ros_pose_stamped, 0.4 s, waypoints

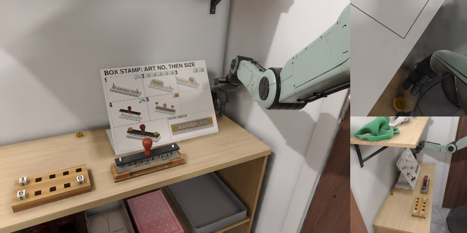R 855 28 40, -2 0 -100, 97 22 -2, 44, tips 19 25 149, 31 88 150, 8 88 150, -14 48 79. Camera -139 291 508, 89 -6 -45, -6 -100 3
pose: {position: {x: 0.8548, y: 0.0276, z: 0.0395}, orientation: {x: -0.624, y: -0.782, z: 0.007, w: 0.006}}
gripper: {position: 0.0439}
thumb: {thumb_x: 0.0189, thumb_y: 0.0247, thumb_z: 0.1489}
index: {index_x: 0.0311, index_y: 0.0876, index_z: 0.1499}
middle: {middle_x: 0.0083, middle_y: 0.0879, middle_z: 0.1499}
ring: {ring_x: -0.0138, ring_y: 0.0483, ring_z: 0.0794}

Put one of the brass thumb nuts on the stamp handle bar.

pose: {position: {x: 0.8571, y: 0.0277, z: 0.0187}, orientation: {x: -0.622, y: -0.783, z: 0.008, w: 0.007}}
gripper: {position: 0.0302}
thumb: {thumb_x: 0.0195, thumb_y: 0.0327, thumb_z: 0.1489}
index: {index_x: 0.0311, index_y: 0.0802, index_z: 0.1499}
middle: {middle_x: 0.0082, middle_y: 0.0804, middle_z: 0.1499}
ring: {ring_x: -0.0138, ring_y: 0.0489, ring_z: 0.0787}
